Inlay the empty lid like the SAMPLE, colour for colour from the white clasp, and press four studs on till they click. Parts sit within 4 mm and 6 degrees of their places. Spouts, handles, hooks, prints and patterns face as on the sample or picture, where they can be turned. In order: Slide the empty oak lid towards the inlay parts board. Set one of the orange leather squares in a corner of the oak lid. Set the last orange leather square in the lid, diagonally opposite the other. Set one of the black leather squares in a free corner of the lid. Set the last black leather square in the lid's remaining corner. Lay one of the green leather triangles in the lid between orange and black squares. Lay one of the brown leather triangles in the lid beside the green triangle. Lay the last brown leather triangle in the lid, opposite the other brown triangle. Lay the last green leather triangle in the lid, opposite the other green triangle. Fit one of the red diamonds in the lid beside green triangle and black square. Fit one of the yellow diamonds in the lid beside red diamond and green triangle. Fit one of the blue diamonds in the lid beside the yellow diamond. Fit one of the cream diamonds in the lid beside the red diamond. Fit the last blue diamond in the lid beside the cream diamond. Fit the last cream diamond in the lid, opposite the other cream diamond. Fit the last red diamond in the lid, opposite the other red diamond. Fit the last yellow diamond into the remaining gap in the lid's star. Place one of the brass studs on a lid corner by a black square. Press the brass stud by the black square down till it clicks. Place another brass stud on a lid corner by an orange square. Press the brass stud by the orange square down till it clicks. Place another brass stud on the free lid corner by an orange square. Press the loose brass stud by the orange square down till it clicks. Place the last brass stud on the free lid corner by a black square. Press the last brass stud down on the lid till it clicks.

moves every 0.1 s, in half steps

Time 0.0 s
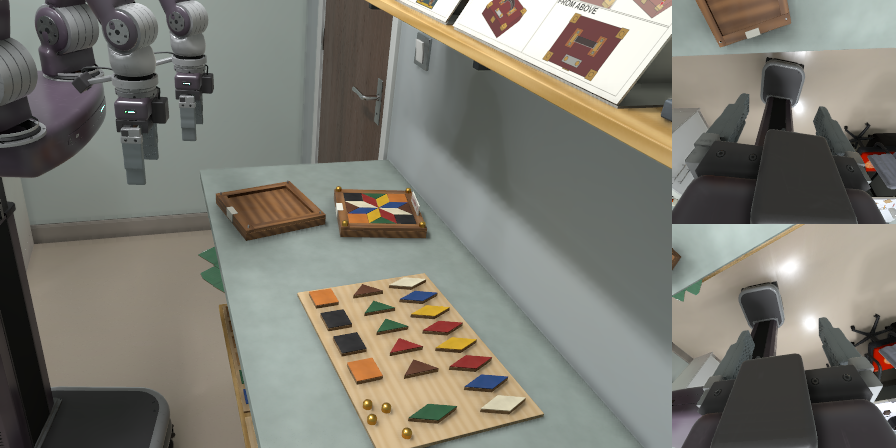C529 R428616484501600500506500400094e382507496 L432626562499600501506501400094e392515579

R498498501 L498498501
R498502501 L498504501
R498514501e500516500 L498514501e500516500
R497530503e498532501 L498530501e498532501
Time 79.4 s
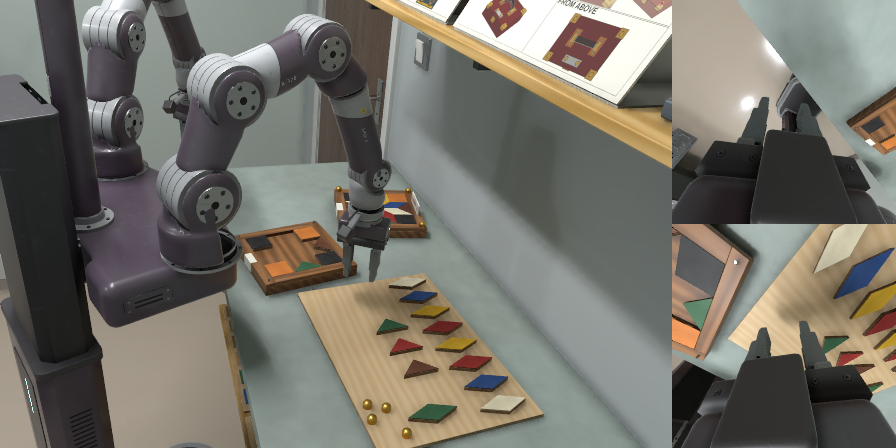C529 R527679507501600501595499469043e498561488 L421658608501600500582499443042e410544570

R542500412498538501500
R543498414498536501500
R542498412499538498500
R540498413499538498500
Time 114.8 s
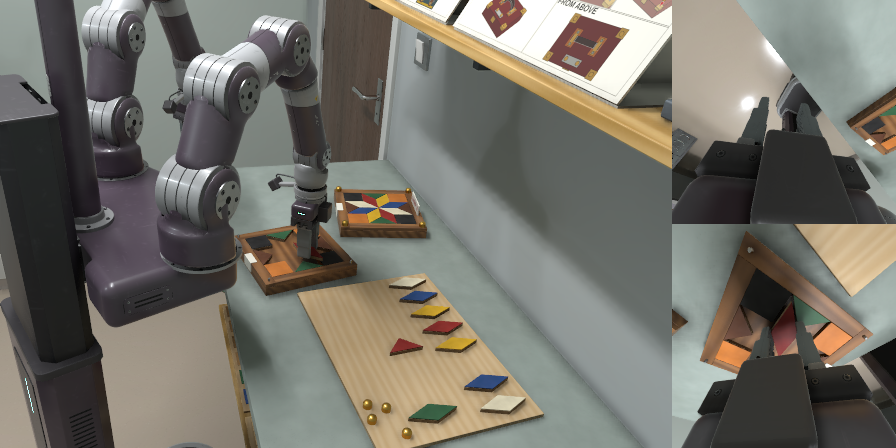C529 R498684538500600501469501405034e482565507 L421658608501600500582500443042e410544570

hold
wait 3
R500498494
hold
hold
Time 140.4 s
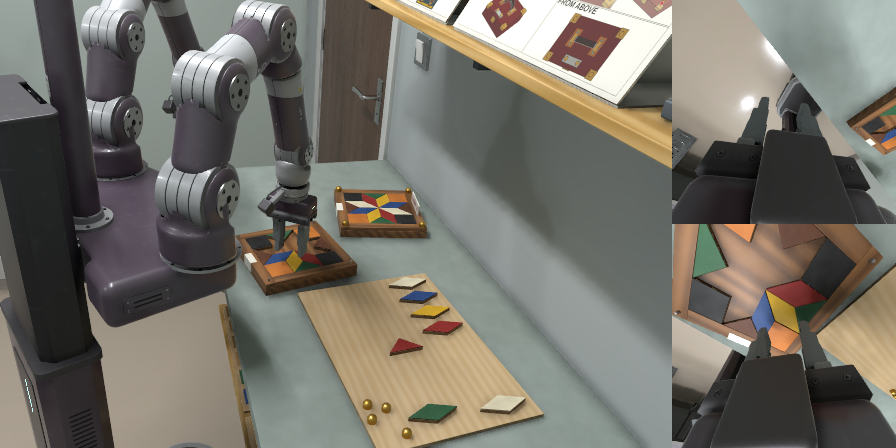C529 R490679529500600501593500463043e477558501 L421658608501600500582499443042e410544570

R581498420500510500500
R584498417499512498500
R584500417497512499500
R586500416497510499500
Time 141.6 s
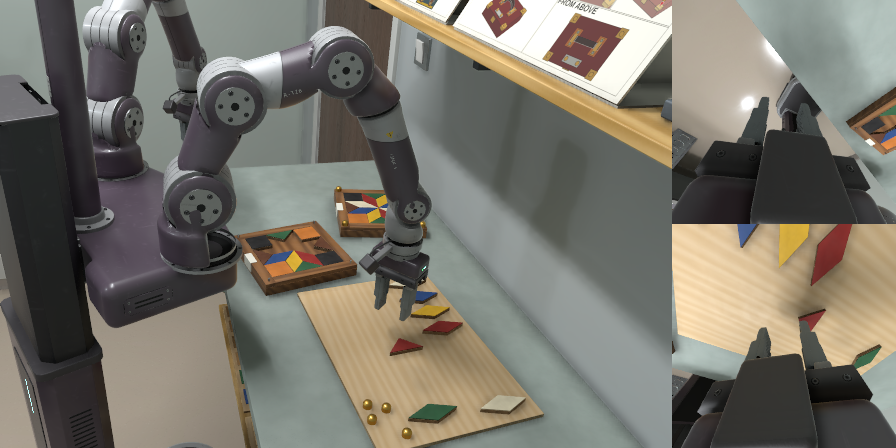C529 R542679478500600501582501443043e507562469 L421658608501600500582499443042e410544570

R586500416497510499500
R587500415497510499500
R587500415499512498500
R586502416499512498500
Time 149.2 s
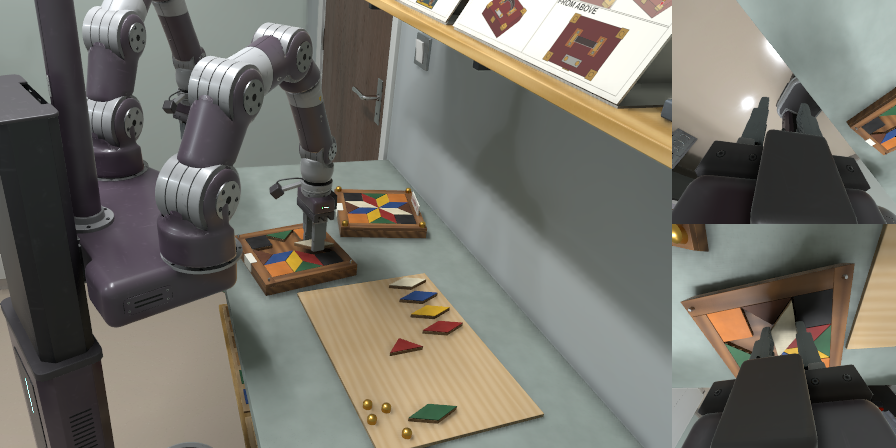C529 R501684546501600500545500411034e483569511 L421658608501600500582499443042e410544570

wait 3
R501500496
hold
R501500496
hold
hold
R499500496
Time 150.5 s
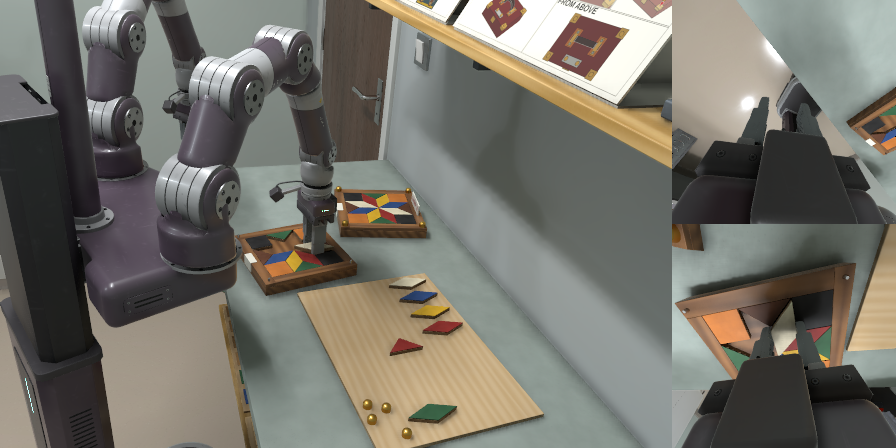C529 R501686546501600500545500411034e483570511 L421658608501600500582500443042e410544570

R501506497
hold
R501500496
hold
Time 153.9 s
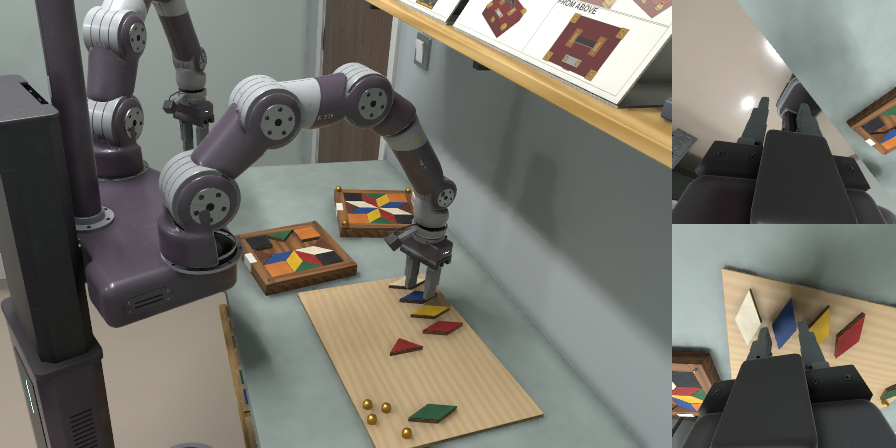C529 R558688511501600500568500426040e516579489 L421658608500600500582500443042e410544570

hold
hold
R500502500
R500506500
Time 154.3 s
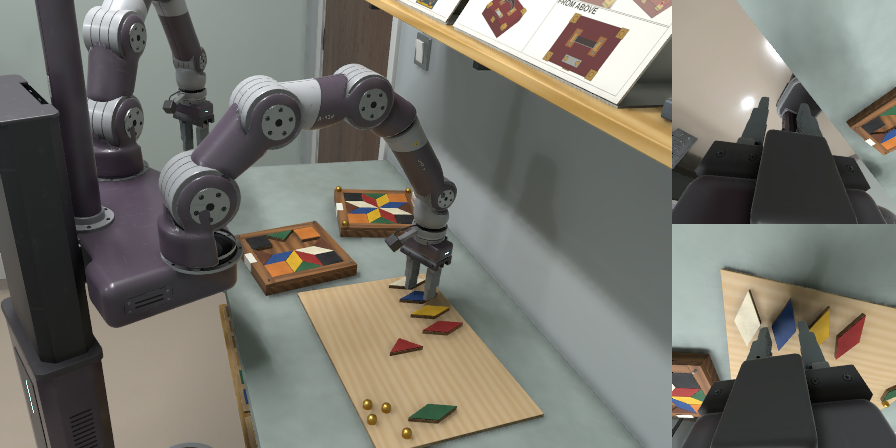C529 R558689511501600500567500426040e516579489 L421658608500600500582500443042e410544570

R499510498
R499510498
R499510498
R497510499
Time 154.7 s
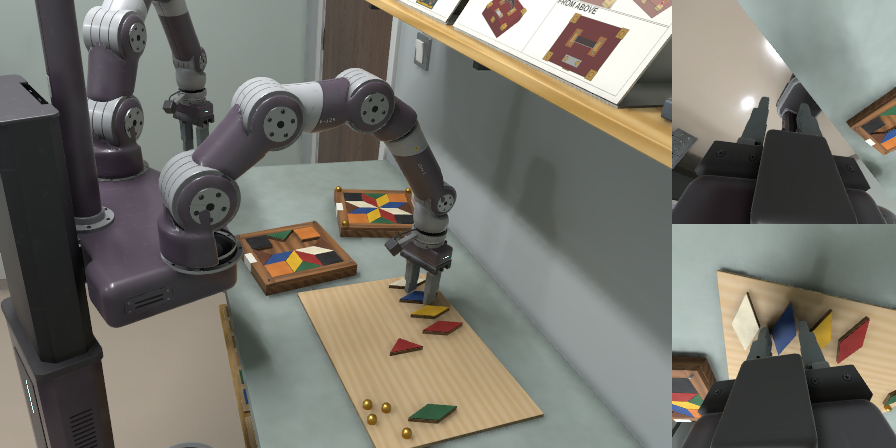C529 R558691511501600500567500426040e517581489 L421658608500600500582500443042e410544570

R497508499
R499504498
R499502498
hold
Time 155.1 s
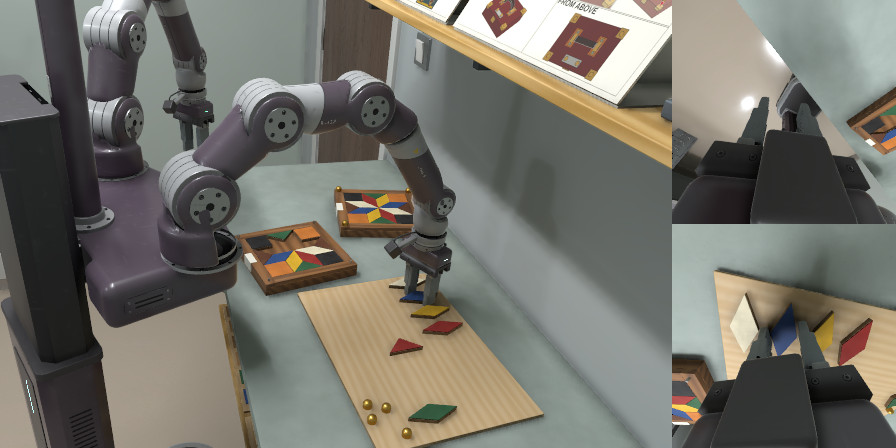C529 R558693511501600500567500426040e517582489 L421658608500600500582500443042e410544570

hold
R499498498500500500491
hold
hold
R497498499500500500495
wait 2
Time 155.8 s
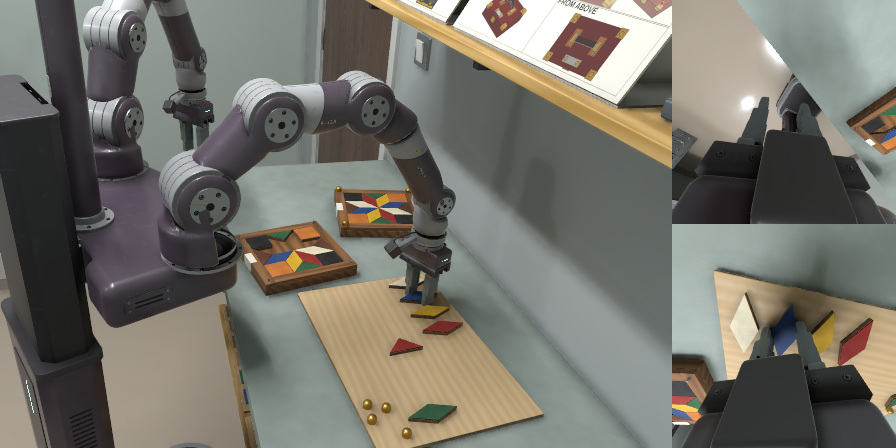C529 R558693511501600500567500426034e517582489 L421658608500600500582500443042e410544570

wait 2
R499486498
R498474501
R487464506500496500500
R473460513500490500500
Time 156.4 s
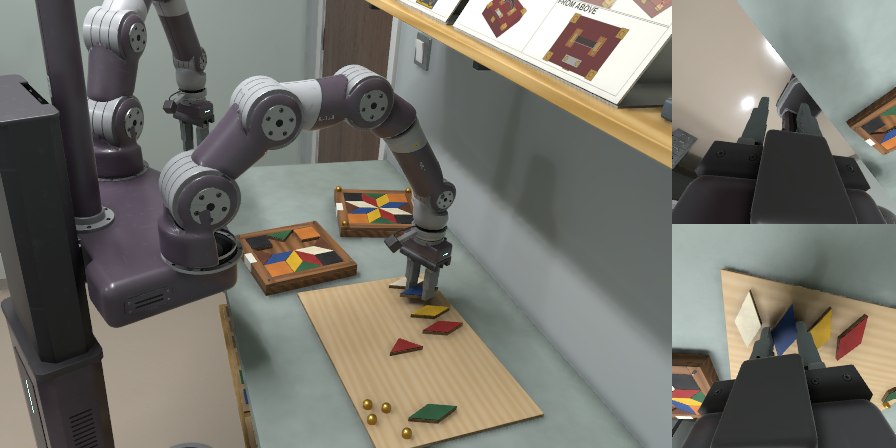C529 R557688512501600500568500427034e516579489 L421658608500600500582500443042e410544570

R455454528500486500500
R438456540500484500500
R424470549501484502500
R415482554499484503500
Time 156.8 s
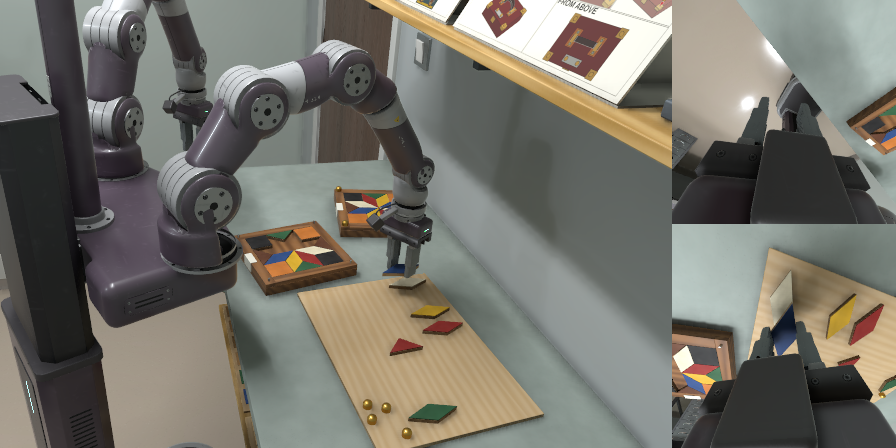C529 R546680520502600501576499435034e507570493 L421658608500600500582500443042e410544570

R410492558499482503500
R410498558501482502500
R410500558503482501500
R410498558501484502500
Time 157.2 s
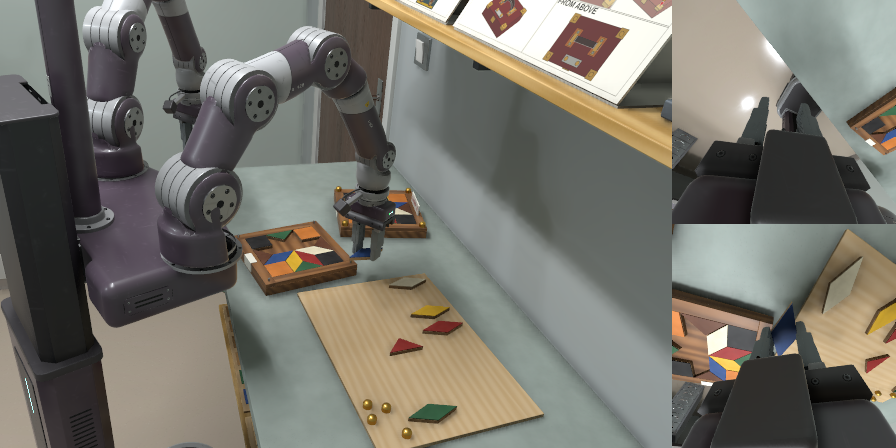C529 R527679532501600500583499445034e497567500 L421658608500600500582500443042e410544570

R409500556501484502500
R410500558501482502500
R414500557503482501500
R419500553503482501500
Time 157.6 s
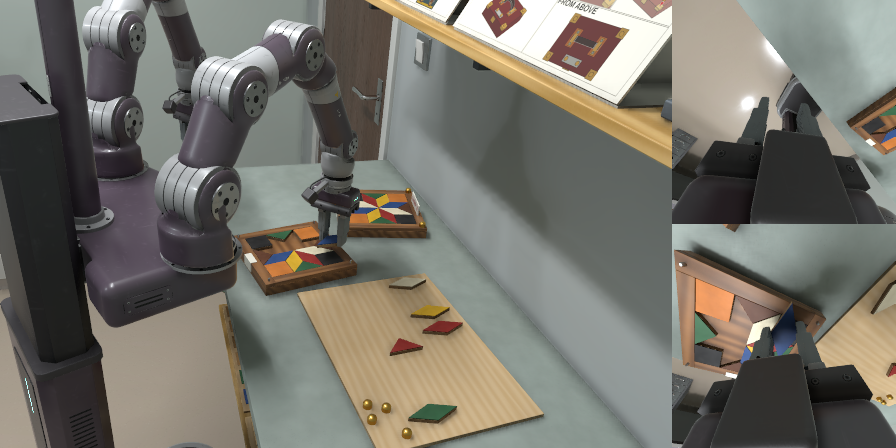C529 R509679545501600500589499455034e487567508 L421658608500600500582500443042e410544570

R431506545501482502500
R446512533500484500500
R463518523500486500500
R479520511503488501500
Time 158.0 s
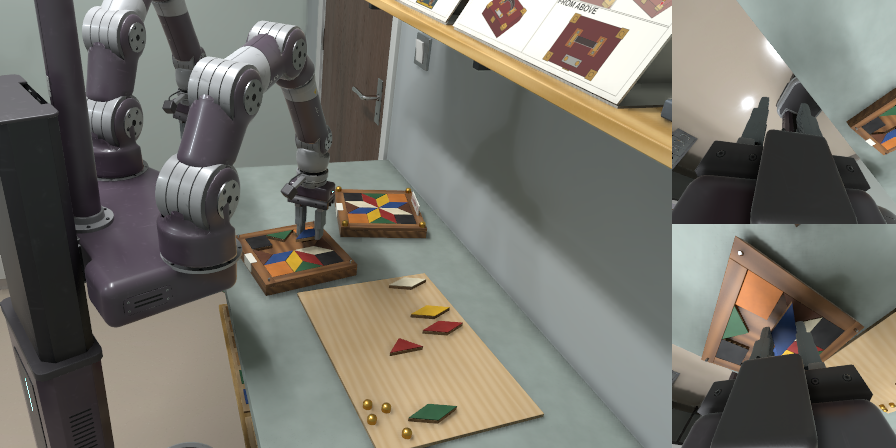C529 R498682553501600500594499466034e480569513 L421658609500600500582500443042e410544570

R491516503
R497510499
R500504500500500500500
hold
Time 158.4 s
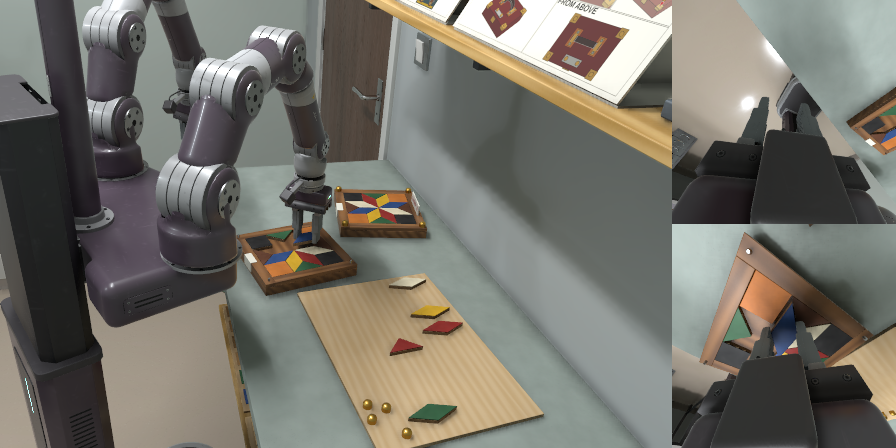C529 R496685553500600501595500468034e480571514 L421658608501600500582500443042e410544570

R499498498
hold
hold
R501502497
R501506497
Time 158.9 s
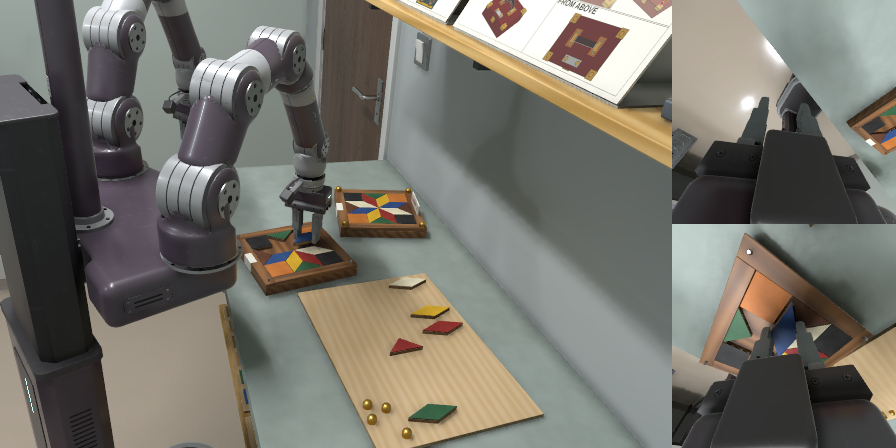C529 R496685553500600500595500468034e480571515 L421658608501600500582500443042e410544570

R499508498
R499508496
R499506496
R499504498
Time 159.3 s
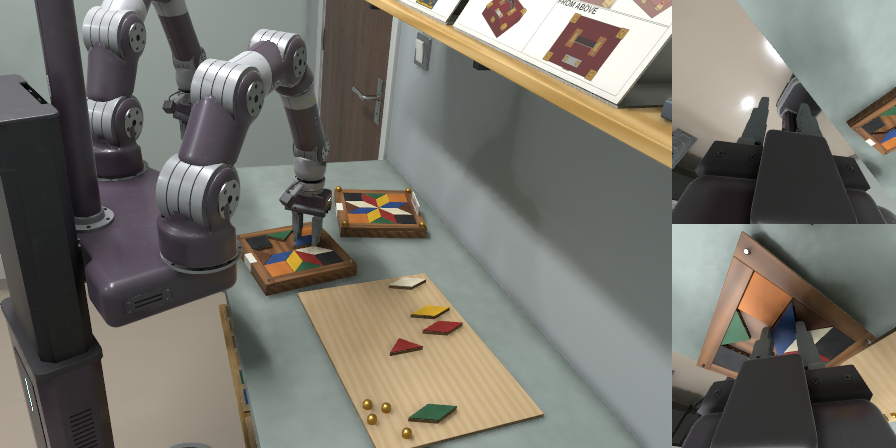C529 R496687553500600500595500468034e480572515 L421658608501600500582499443042e410544570

R502502499
R504500501
hold
R501498497500500500510
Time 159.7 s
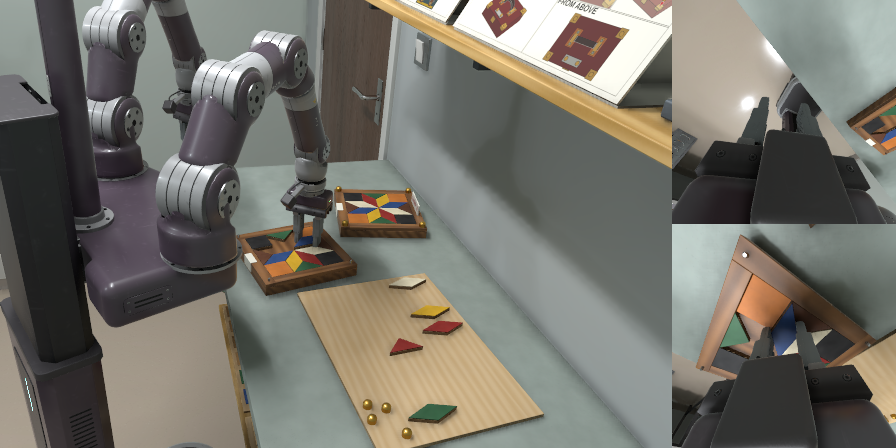C529 R497687554500600500595500468034e481573516 L421658608501600500582500443042e410544570

R499498498500500500503
hold
hold
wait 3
R499488496
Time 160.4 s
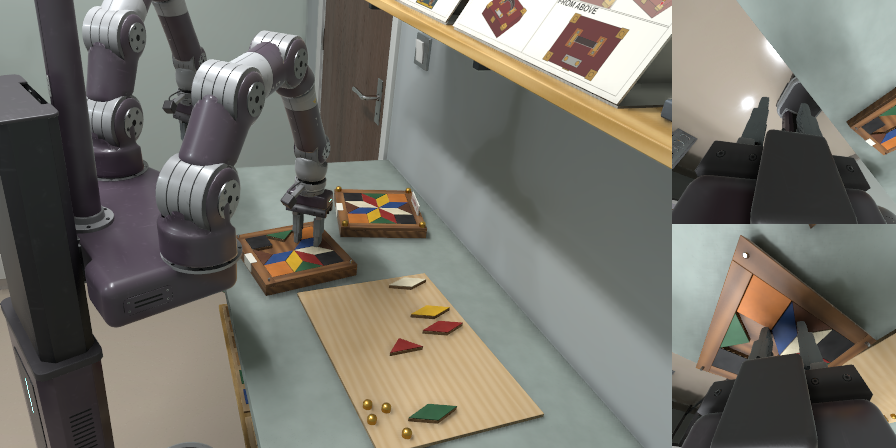C529 R497687554500600500595500468037e481573516 L421658608501600500582500443042e410544570

R501478496
R512466492502506499500
R526462483500512500506
R547470471500516500500
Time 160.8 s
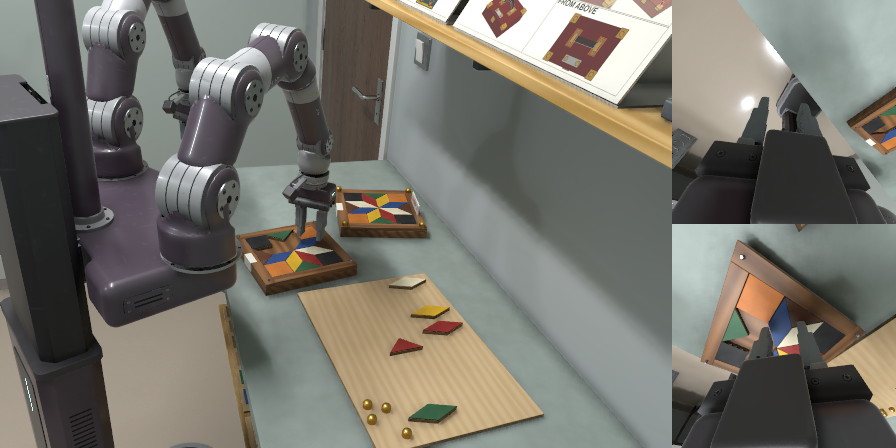C529 R499681552500600501594500465037e481569512 L421658608501600500582499443042e410544570

R566484463500518500500
R582494455500518500500
R589498451500518500500
R594498447499520498500
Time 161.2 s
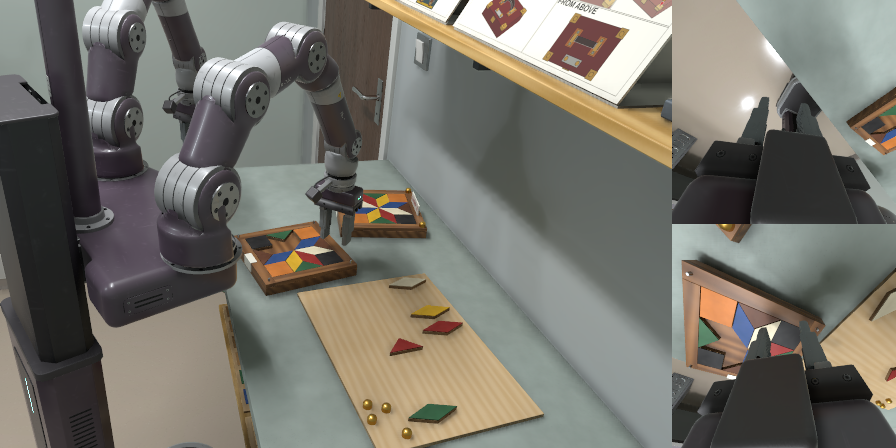C529 R515679544500600501588501453043e490568507 L421658608501600500582499443042e410544570

R594498447499520498500
R596502446499518498500
R596508446499518498500
R593514450499520498500
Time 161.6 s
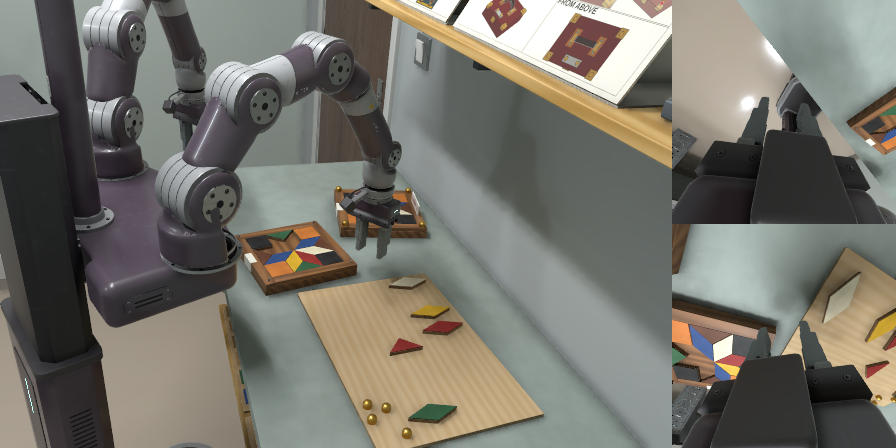C529 R535680533500600501581500441043e501570500 L421658608501600500582499443042e410544570

R588518453499520498500
R573520460499518498500
R557520468499518498500
R537520479499516498500
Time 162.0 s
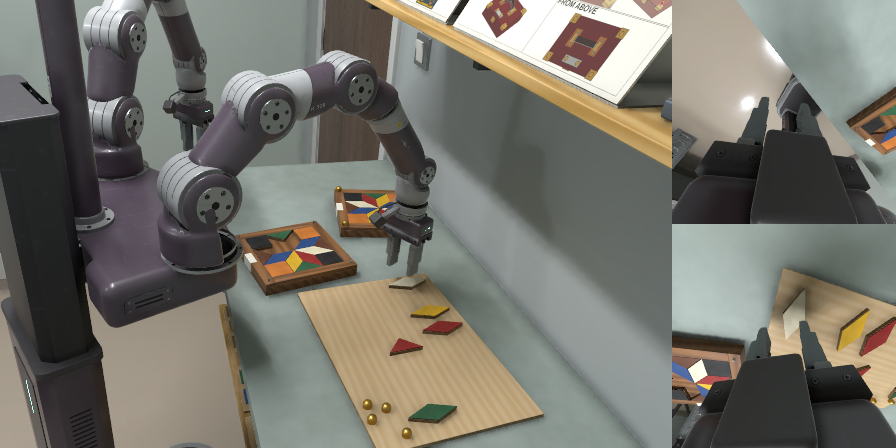C529 R551684525500600501572500431043e511577496 L421658608501600500582500443042e410544570

R521520487499512498500
R508516493
R501510497500504500500
R499504498500502500500
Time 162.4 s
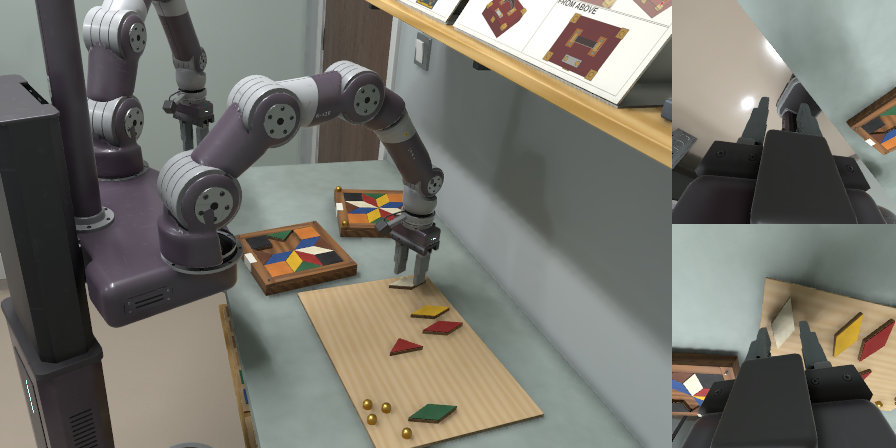C529 R553688523500600500568500426043e513580496 L421658608501600500582500443042e410544570

hold
hold
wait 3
R498498501
hold
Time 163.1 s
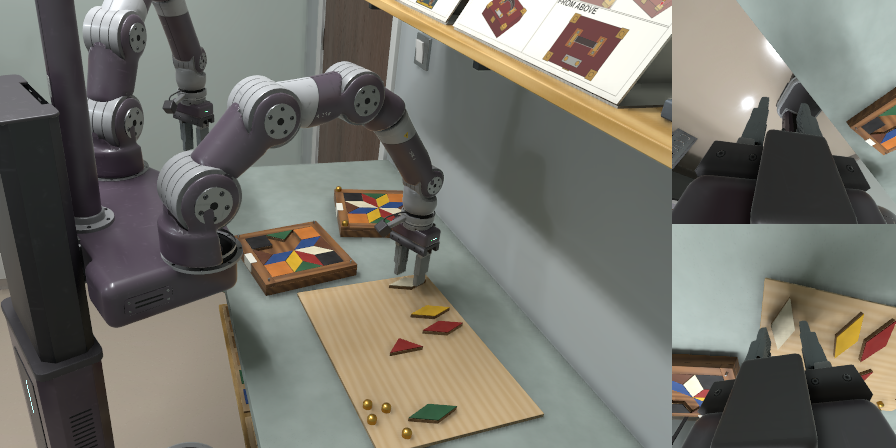C529 R553688523501600500567500426043e513580496 L421658608500600500582500443042e410544570

hold
hold
R497502499
R497506499
R497508499
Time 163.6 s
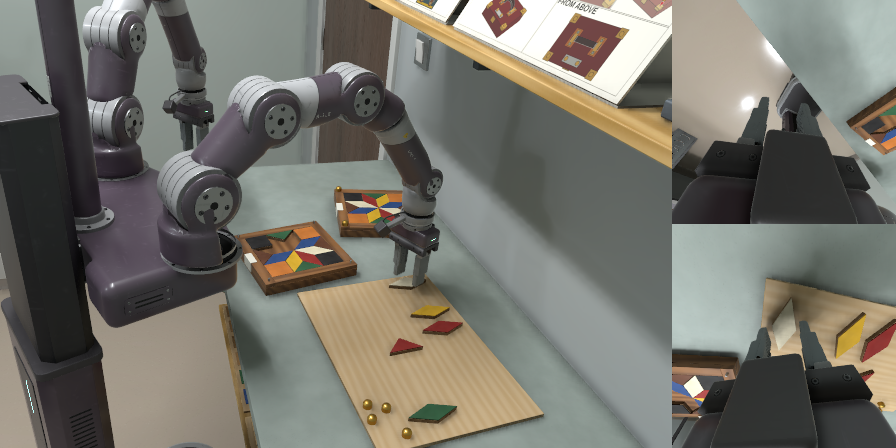C529 R553689523501600500567500426043e513581496 L421658608500600500582500443042e410544570

R499510498
R499510498
R499510498
R499508498
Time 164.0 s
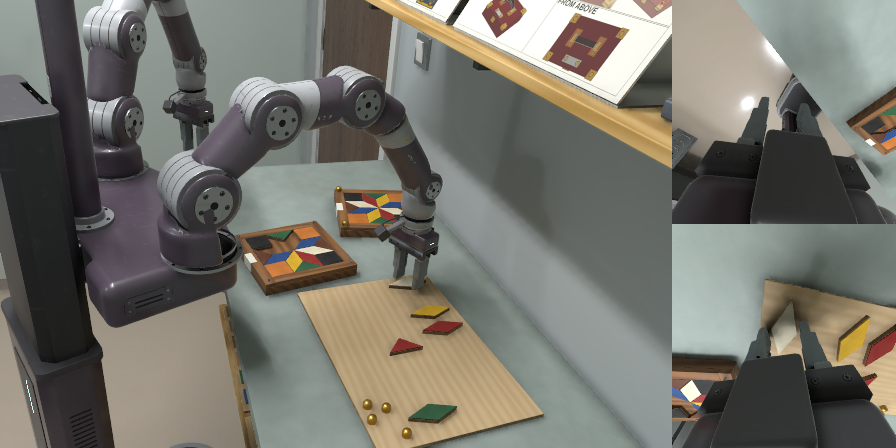C529 R553691523501600500567500426043e514582497 L421658608500600500582500443042e410544570

R499506498
R499504498
hold
hold
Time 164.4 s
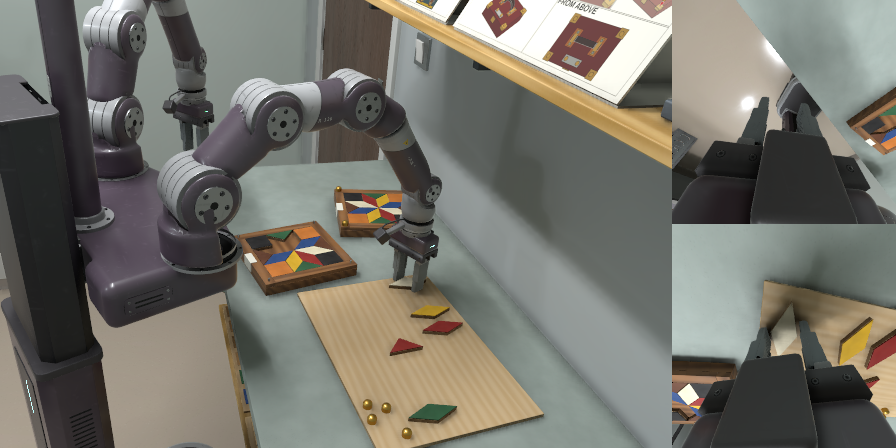C529 R553692523501600500567500426043e514583497 L421658608500600500582500443042e410544570

R497498499500500500487
hold
hold
hold
R499498498502500499495
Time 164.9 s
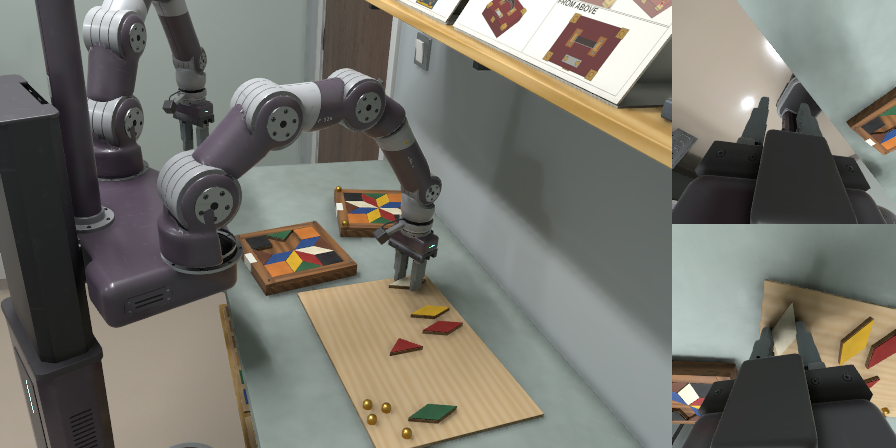C529 R553692524501600500567500426034e514583497 L421658608500600500582500443042e410544570

hold
hold
hold
R499486498
R497474499
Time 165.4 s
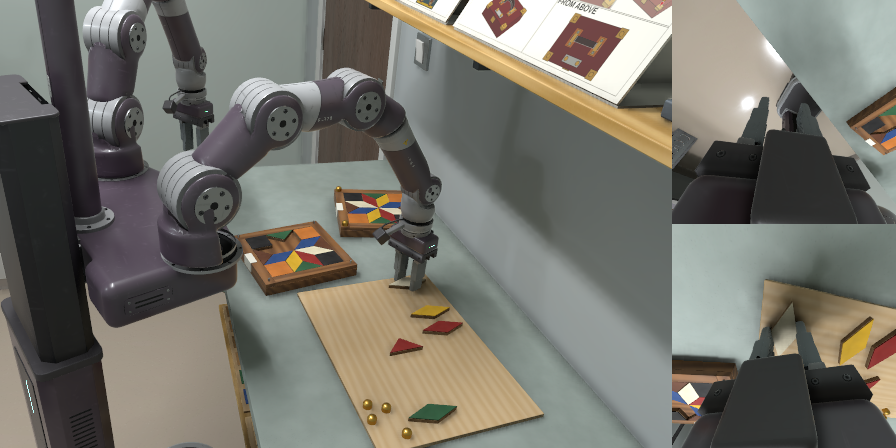C529 R553692523501600501567500426034e514582496 L421658608500600500582500443042e410544570

R485464501500502500500
R468460505498504501500
R445456512498508501500
R424458517500510500500
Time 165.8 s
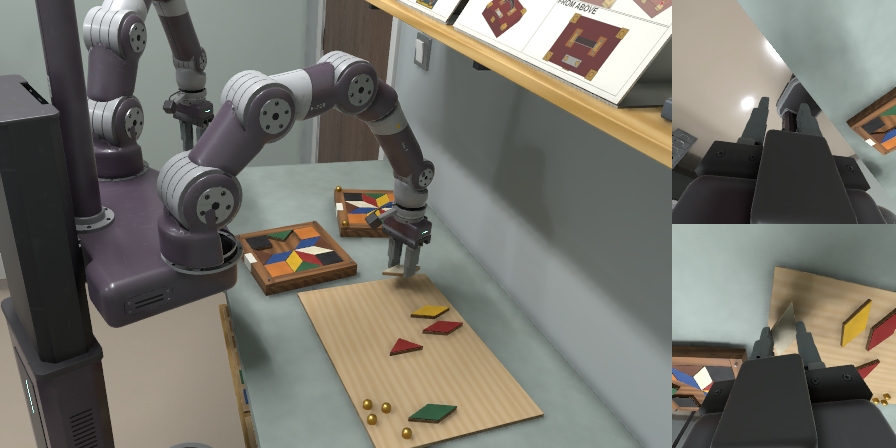C529 R549685524501600500566499425034e508575497 L421658608500600500582500443042e410544570

R404468522501510502500
R395482525501508502500
R391492526501508502500
R391498526501508502500
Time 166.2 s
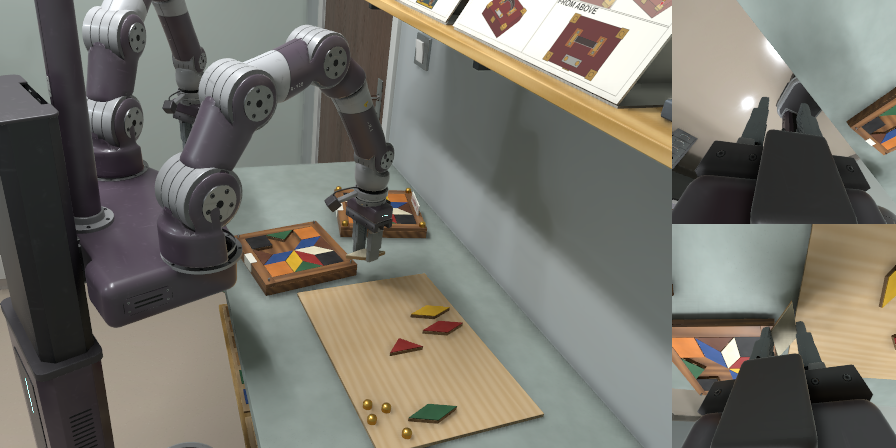C529 R527679531502600501560499420034e496566500 L421658608500600500582500443042e410544570

R390500525501510502500
R390500525501510502500
R391498526501510502500
R391500526501508502500
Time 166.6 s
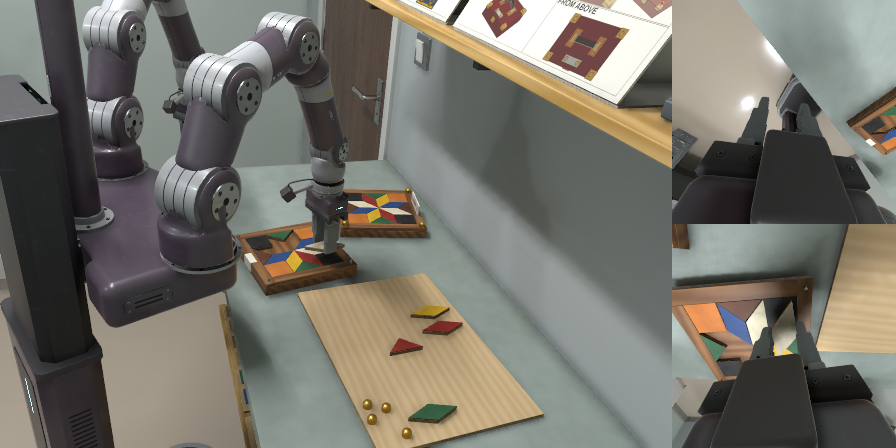C529 R504679537502600501554500416034e484563504 L421658608500600500582500443042e410544570

R393500526501508502500
R398500524501510502500
R416506520501510502500
R433514514501510502500
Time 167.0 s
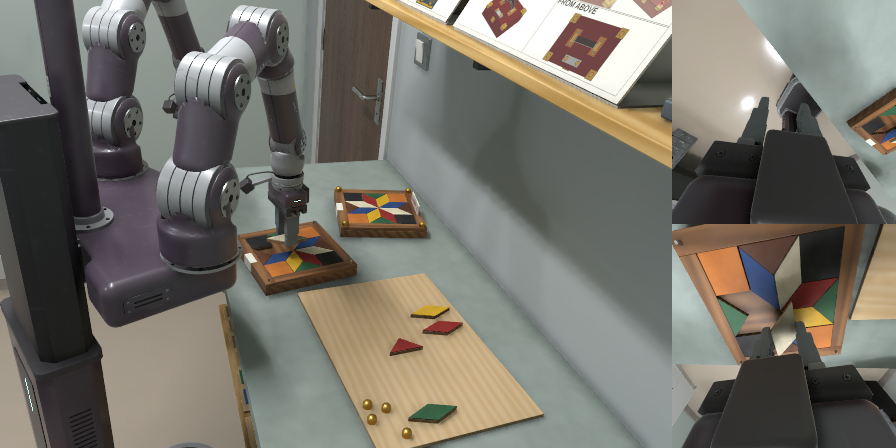C529 R484680542502600500549500413034e472562508 L421658608500600500582500443042e410544570

R456518508501508504500
R473520503501506502500
R490516501
R496510499
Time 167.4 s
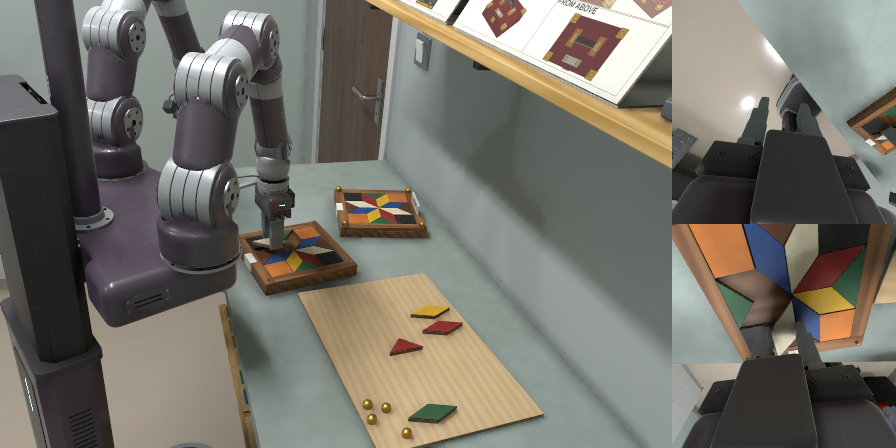C529 R477684544501600500545500411034e469565511 L421658608500600500582500443042e410544570

R499504498
hold
hold
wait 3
R501498496
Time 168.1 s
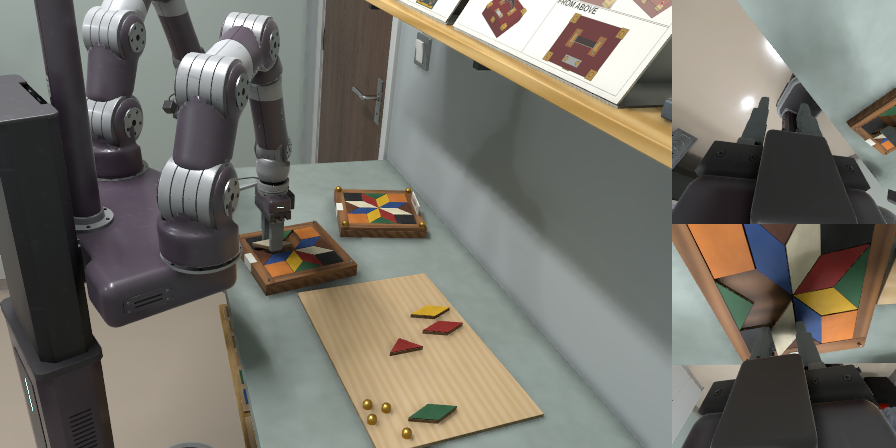C529 R477684544501600501545500411034e469565511 L421658609501600500582499443042e410544570

hold
hold
hold
R499500498
R502504499
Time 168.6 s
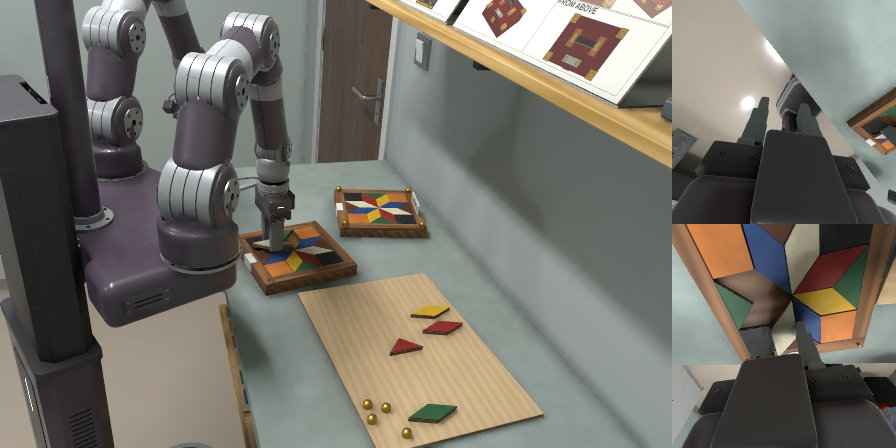C529 R477684544501600500545500411034e469565511 L421658608501600500582499443042e410544570

R502506499
R501508497501502502500
R499508496
R499508496
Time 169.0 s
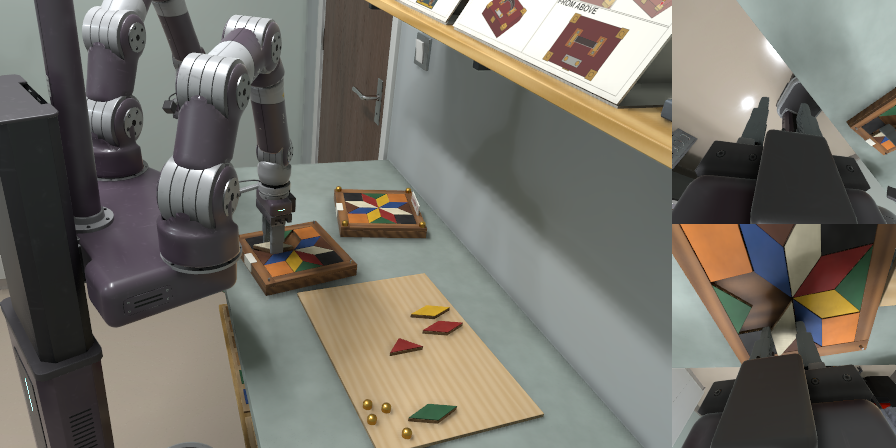C529 R478686544500600501544501410034e470567512 L421658608501600500582499443042e410544570

R499506498
R499502496
hold
hold
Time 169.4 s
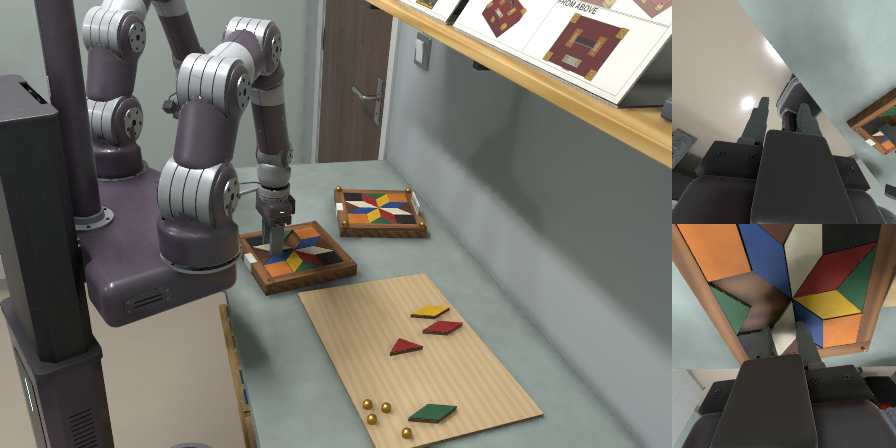C529 R477687544500600501544501410034e470567513 L421658609501600500582499443042e410544570

R499498496500500500510
R499498496500500500503
hold
hold
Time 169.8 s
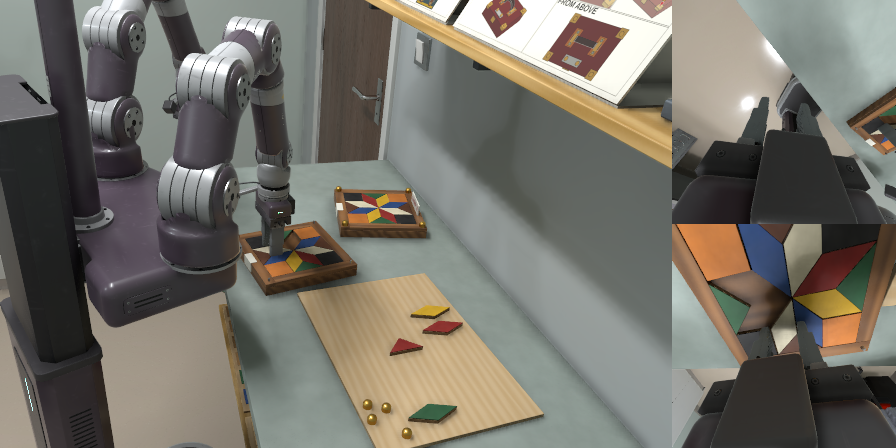C529 R477687544500600501544501410037e470567513 L421658609501600500582499443042e410544570

hold
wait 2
R501490497
R503478497
R511466490502496499500
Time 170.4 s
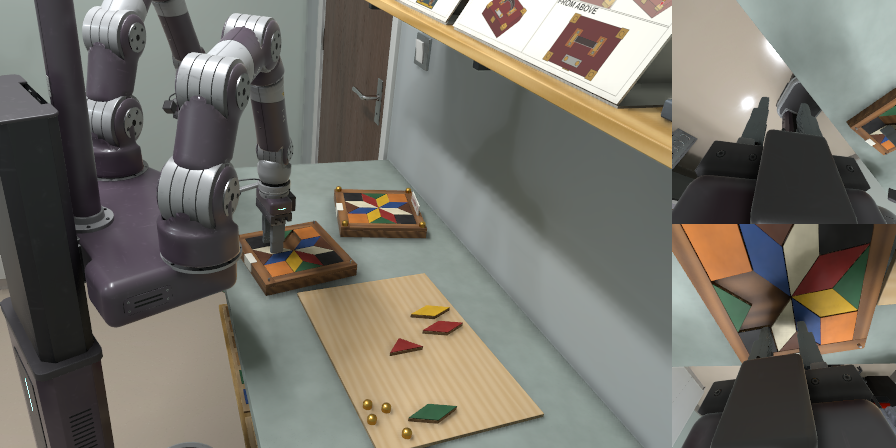C529 R478684543500600501544501410037e470566512 L421658609501600500582499443042e410544570

R525462479502494499504
R547470465500494500500
R569484453498494501500
R584494444497494499500
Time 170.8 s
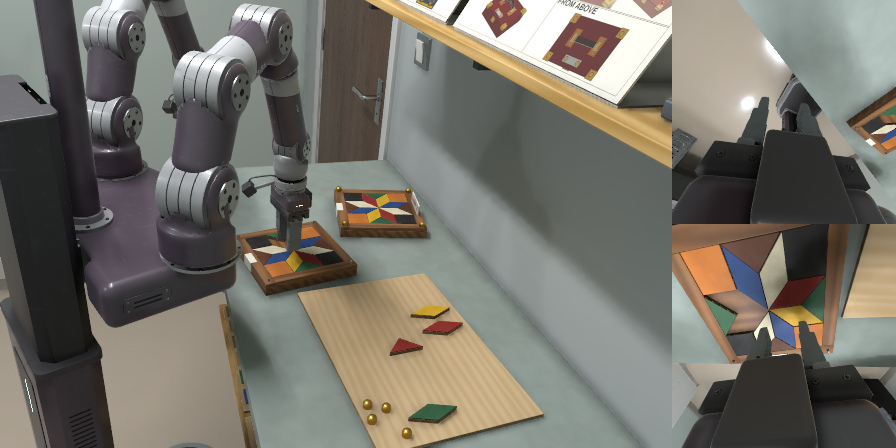C529 R489679536500600501549501413041e475561505 L421658608501600500582499443042e410544570

R595498438499492498500
R598500435499492498500
R598500433499492498500
R598500433499494498500
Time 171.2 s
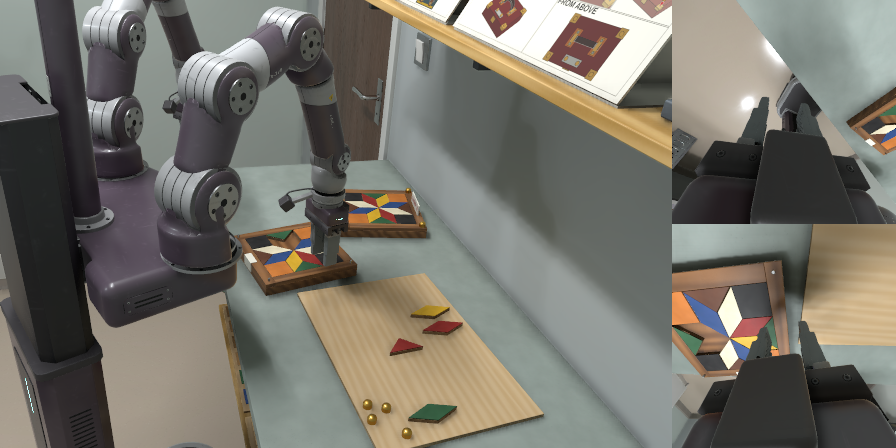C529 R509679523500600501554501416041e487560498 L421658608501600500582499443042e410544570

R600500432499494498500
R600500434499492498500
R600500434499492498500
R598500435499492498500
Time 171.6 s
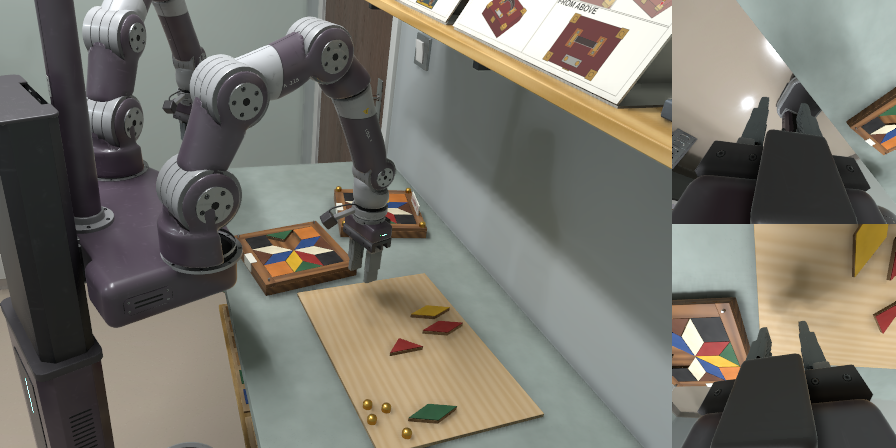C529 R530679509500600501558501419041e499562489 L421658608501600500582499443042e410544570

R598500435497494499500
R600502434497494499500
R600508434499492498500
R597514438499492496500
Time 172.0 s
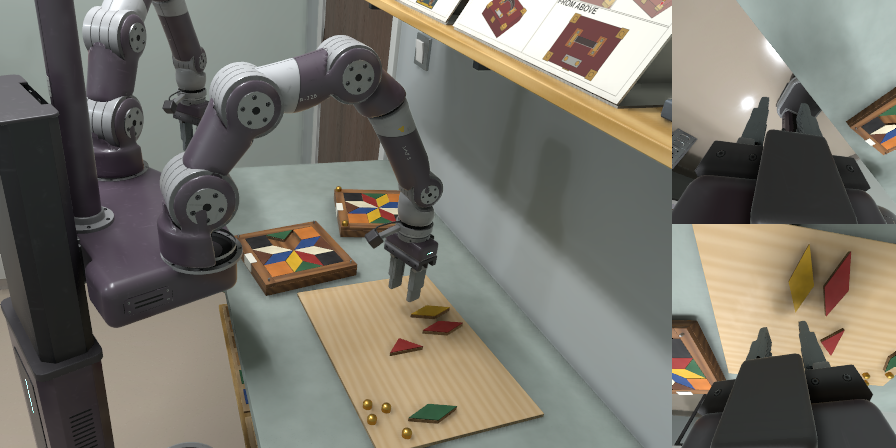C529 R550681496499600501562501422041e510566481 L421658608501600500582499443042e410544570

R592520441499492496500
R578522448499492498500
R560520459499494498500
R540520474499494498500
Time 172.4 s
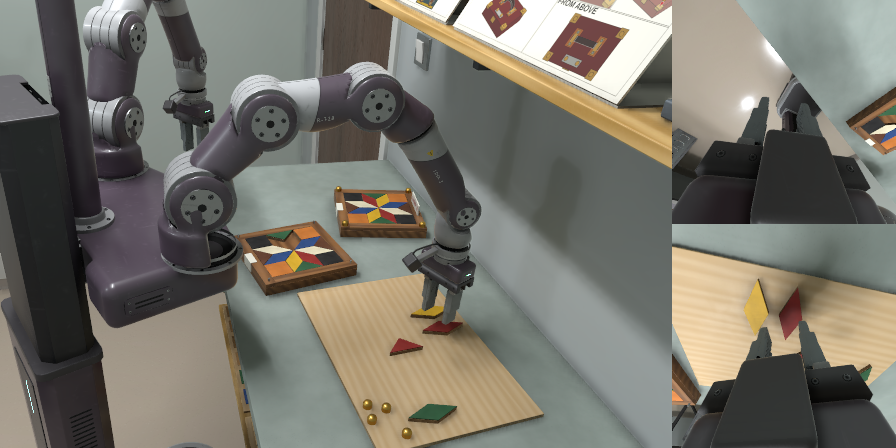C529 R565685486500600501566501425041e519575474 L421658608500600500582500443042e410544570

R523520486
R508516493499498498500
R503510497
hold
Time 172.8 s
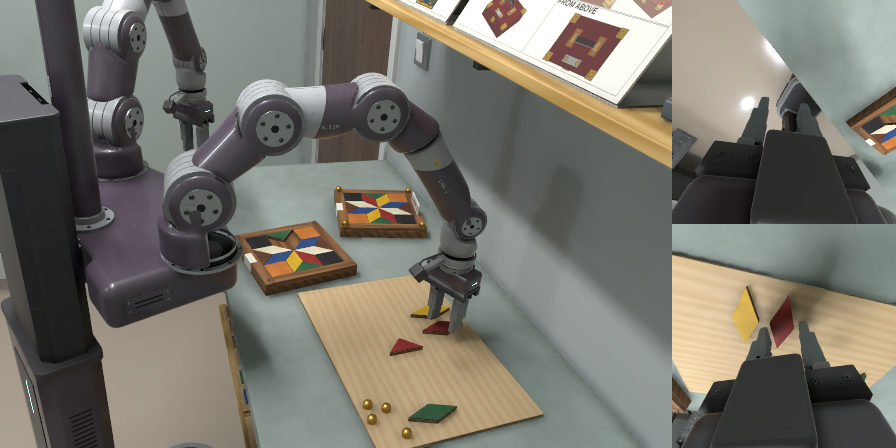C529 R567688485500600500567500426041e521578473 L421658608500600500582500443042e410544570

hold
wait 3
R496498501
hold
hold
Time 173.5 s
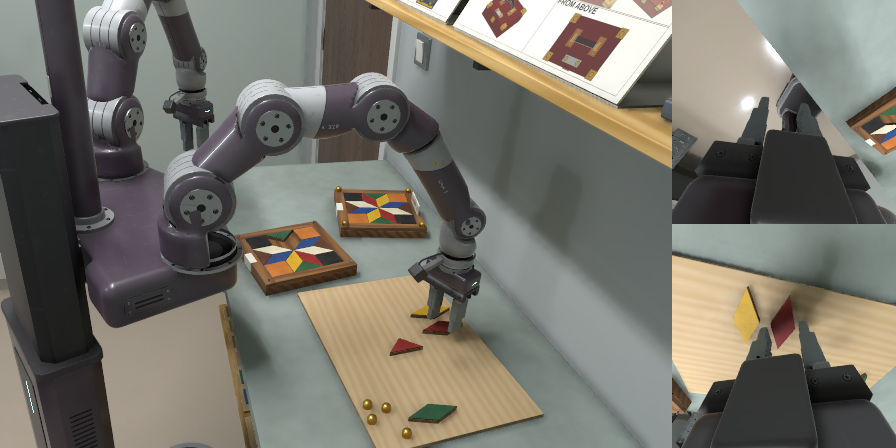C529 R567688485501600500567500426041e521578474 L421658608500600500582500443042e410544570

hold
R499502498
R500506500
R498508501
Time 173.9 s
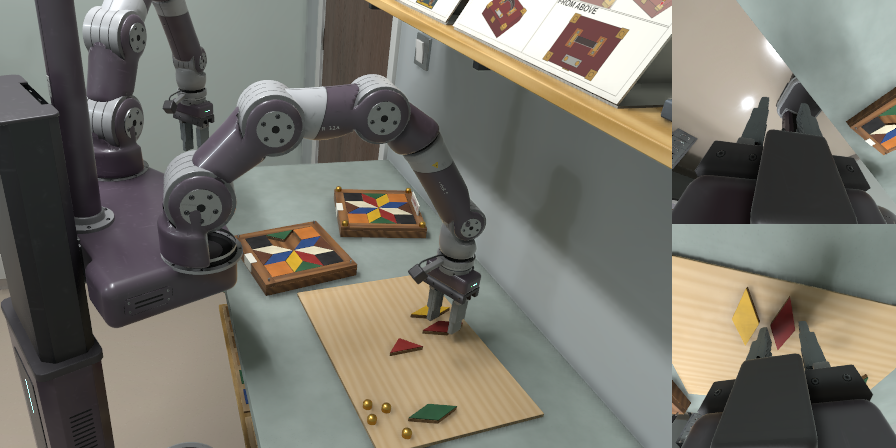C529 R567689485500600500567500426041e522579474 L421658608500600500582500443042e410544570

R498508501
R499508498
R499510498
R497508499
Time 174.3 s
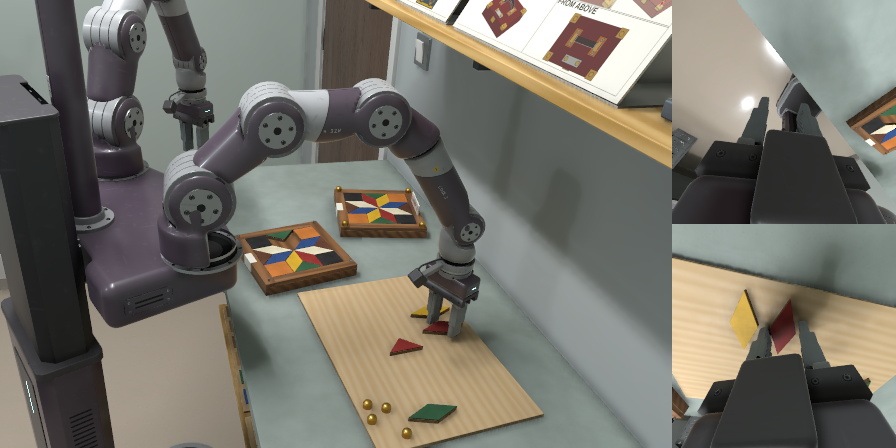C529 R567692485500600500567500426041e522581474 L421658608500600500582500443042e410544570

R497506499
R497504499
hold
hold
